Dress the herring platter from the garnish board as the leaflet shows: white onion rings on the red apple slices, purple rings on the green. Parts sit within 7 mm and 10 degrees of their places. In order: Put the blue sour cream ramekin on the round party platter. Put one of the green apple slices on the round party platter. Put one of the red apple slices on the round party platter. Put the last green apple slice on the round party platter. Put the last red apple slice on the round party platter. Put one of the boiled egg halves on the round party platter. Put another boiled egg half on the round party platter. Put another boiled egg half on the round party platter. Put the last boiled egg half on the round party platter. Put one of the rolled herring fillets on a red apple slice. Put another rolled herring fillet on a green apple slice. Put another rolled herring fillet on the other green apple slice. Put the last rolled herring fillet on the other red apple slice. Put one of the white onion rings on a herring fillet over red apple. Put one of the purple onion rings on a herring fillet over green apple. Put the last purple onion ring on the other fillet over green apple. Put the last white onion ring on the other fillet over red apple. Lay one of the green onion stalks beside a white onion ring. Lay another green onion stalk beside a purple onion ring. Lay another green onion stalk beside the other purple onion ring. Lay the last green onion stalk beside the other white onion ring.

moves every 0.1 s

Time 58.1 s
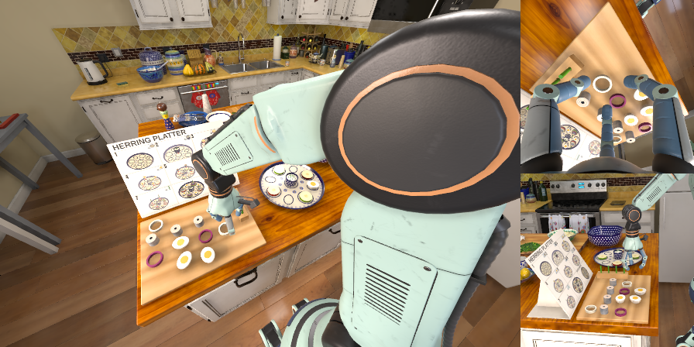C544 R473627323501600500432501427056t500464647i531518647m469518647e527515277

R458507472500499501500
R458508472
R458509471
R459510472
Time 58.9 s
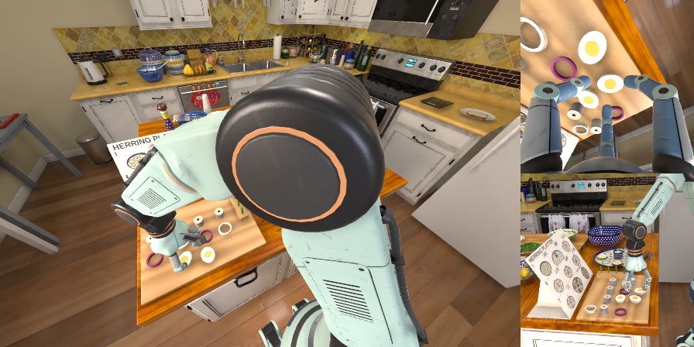C544 R442635302501600500433501426056t500464647i531518647m469518647e509522278

R495505497
hold
R500500500
hold
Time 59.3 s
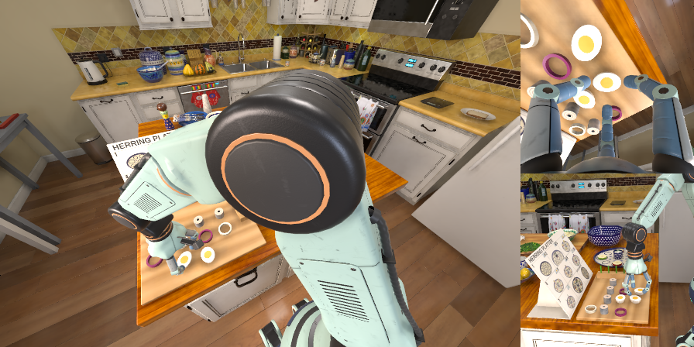C544 R440636301500600500433500426056t500464647i531518647m469518647e507523278

hold
hold
R500508500
R500517501
R500520501
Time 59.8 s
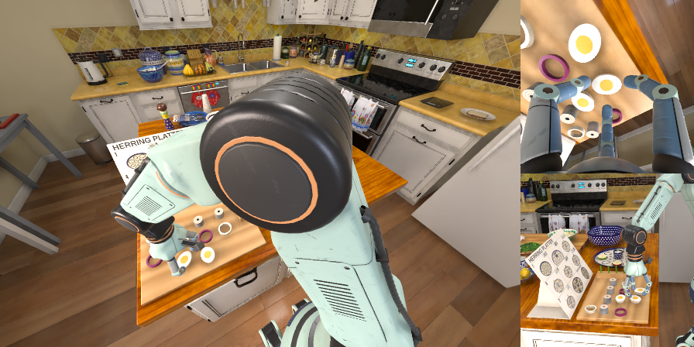C544 R440640301500600500433500426056t500464647i531518647m469518647e505524279

R500518500t500506500i494497500m506497500
R500512499t500511500i490495500m505498500
R500508499t500505500i495497500m505497500
R500504500t500505500i495497500m505497500
